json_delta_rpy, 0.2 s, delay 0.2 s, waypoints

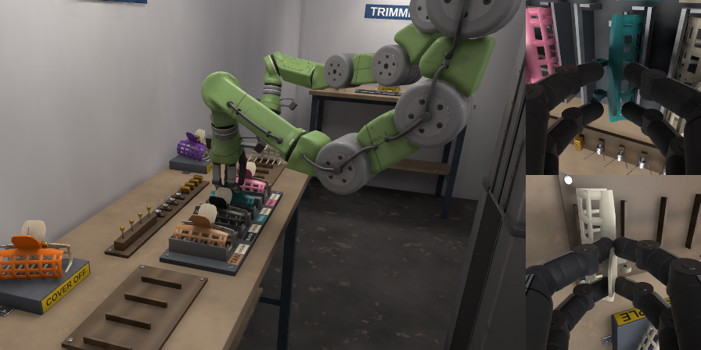R 546 -444 942, 0 35 -94, -1 94 35, 0, tips 18 -6 146, 18 7 146, -18 6 146, -18 -7 146. L 514 -20 944, 1 -34 -94, -2 94 -34, 15, tips 19 15 146, 18 -16 147, -18 -16 147, -18 15 147. Base. Camera 190 898 1333, 24 -90 -35, -96 -27 4

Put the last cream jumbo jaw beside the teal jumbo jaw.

{"right": {"position": {"x": -1.1, "y": 3.5, "z": 76.7}, "rotation": {"roll": -0.1, "pitch": 0.0, "yaw": 0.0}, "thumb": {"thumb_x": 0.0, "thumb_y": 16.1, "thumb_z": -9.3}, "index": {"index_x": 0.0, "index_y": -23.3, "index_z": -13.4}, "middle": {"middle_x": 0.0, "middle_y": -23.9, "middle_z": -14.0}, "ring": {"ring_x": 0.0, "ring_y": 22.1, "ring_z": -12.1}}, "left": {"position": {"x": 0.2, "y": 38.5, "z": 39.8}, "rotation": {"roll": -0.3, "pitch": -0.1, "yaw": 0.0}, "grip": 0.11, "thumb": {"thumb_x": 0.0, "thumb_y": 0.8, "thumb_z": 0.0}, "index": {"index_x": 0.0, "index_y": -0.2, "index_z": 0.0}, "middle": {"middle_x": 0.0, "middle_y": -1.1, "middle_z": 0.0}, "ring": {"ring_x": 0.0, "ring_y": -0.4, "ring_z": 0.0}}, "base": {"forward": -0.4, "left": 0.4, "turn_left": 0.0}}
